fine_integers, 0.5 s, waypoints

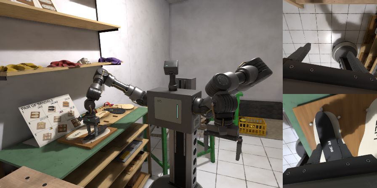R 494 -387 51, 1 0 -100, 22 -98 0, 48. L 456 439 161, 0 0 -100, 0 -100 0, 110. Base. Camera 1158 600 568, -76 -61 -22, -62 78 -5
49416,-38693,5090,-31205,-3459,-168,4831,45614,43870,16143,-31412,-9,1,11000,0,0,0

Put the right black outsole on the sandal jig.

49324,-38556,4061,-31196,-3599,-167,3984,45613,43888,16133,-31414,-11,2,11000,4,0,-2
